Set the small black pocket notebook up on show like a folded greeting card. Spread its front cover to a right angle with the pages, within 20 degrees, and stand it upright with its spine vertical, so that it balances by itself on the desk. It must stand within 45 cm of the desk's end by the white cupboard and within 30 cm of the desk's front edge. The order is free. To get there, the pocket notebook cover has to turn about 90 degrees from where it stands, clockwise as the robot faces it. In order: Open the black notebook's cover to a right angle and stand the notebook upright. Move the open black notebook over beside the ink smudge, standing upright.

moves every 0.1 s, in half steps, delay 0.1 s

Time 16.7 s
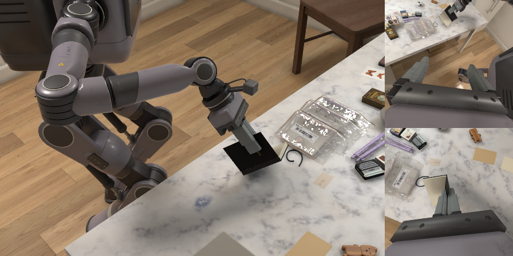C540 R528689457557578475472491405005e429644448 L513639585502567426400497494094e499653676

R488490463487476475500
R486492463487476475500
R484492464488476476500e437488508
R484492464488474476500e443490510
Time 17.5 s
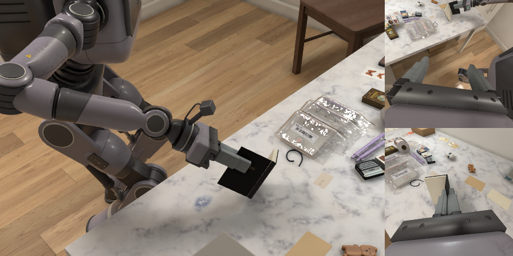C540 R522686442588547491501479402005e405638451 L513639585502567426400497494094e499653676

R484494470495482475500
R483496472496482472500
R480500475499482468500
R477504481501482467500
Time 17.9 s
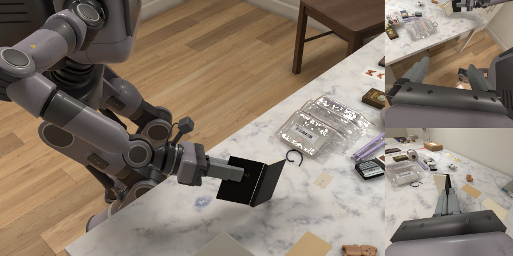C540 R518686435596528501508475403005e406630452 L513640585502567426400497494094e499653676

R477504487501486469500
R481504492502490473500
R488502499501494482500
hold
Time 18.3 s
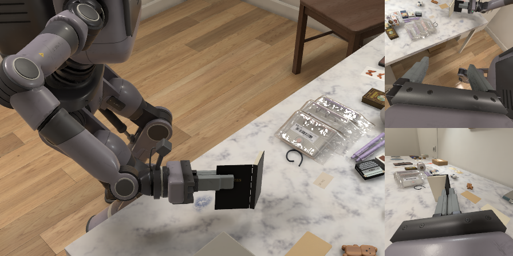C540 R514687432599508510512474404005e409634450 L513639585502567426400497494094e499653676

hold
hold
hold
hold
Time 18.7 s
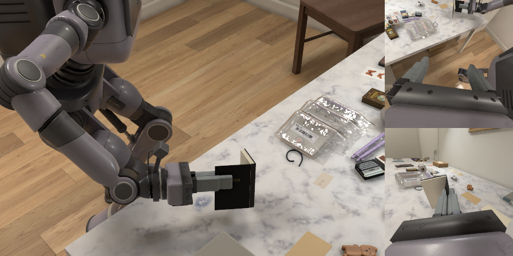C540 R513687432599506511512474404005e410635450 L513640585502567426400497494094e499653676

hold
hold
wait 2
R500502500
R500506500
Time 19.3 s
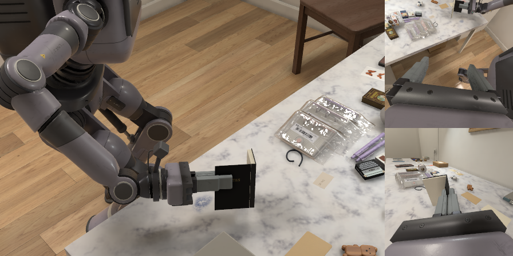C540 R513687432599506511512474404005e410635450 L513640585502567426400497494094e499653676

R500508500
R500508500
R500508500
R500508500
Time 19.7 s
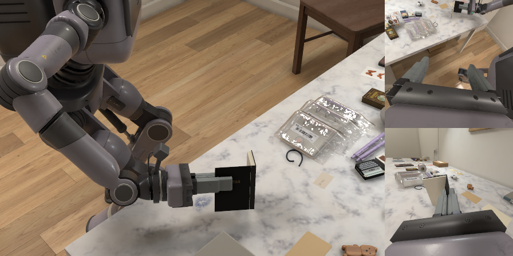C540 R513688432599506511512474404005e411635450 L513640585502567426400497494094e499653676

R500508500
R500508500
R500508500
R500508500
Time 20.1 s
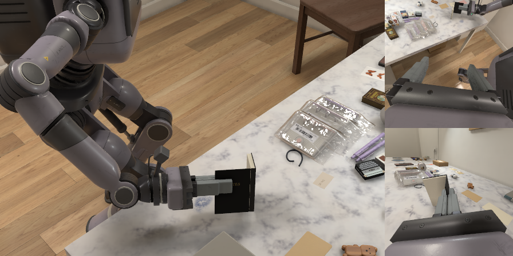C540 R513690432599506511512474404005e412636450 L513640585502567426400497494094e499653676

R500510500
R500500500500500500500
hold
hold
